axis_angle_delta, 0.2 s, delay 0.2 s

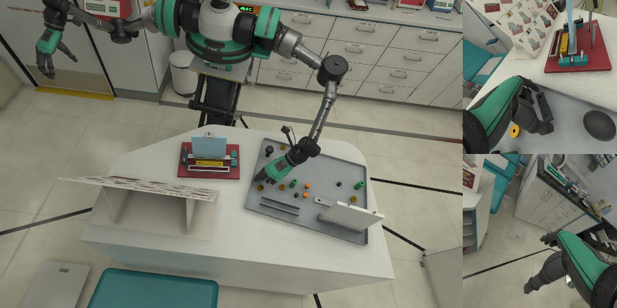R 399 -521 222, -1 0 -100, 98 -20 -1, 96, tips 15 -12 123, 21 106 124, 4 106 125, -13 107 122, -28 104 102. L 504 351 21, -14 -16 -98, -75 66 0, 55, tips 15 1 124, 15 -94 125, 6 -44 74, -10 -40 66, -21 -39 60. Base. Camera 1013 278 868, -55 -8 -83, -26 96 8

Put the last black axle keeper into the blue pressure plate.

right position: 0.0 0.0 0.0; thumb: 0.0 0.0 0.0
left position: 0.0 0.0 -0.6; rotation: -0.19 -0.60 0.78 0.1; gripper: 3.3; thumb: 0.0 -0.9 0.0; index: 0.0 0.8 0.0; middle: 0.0 0.0 0.0; ring: 0.0 0.0 0.0; little: 0.0 0.0 0.0
base: 0.0 0.0 0.0
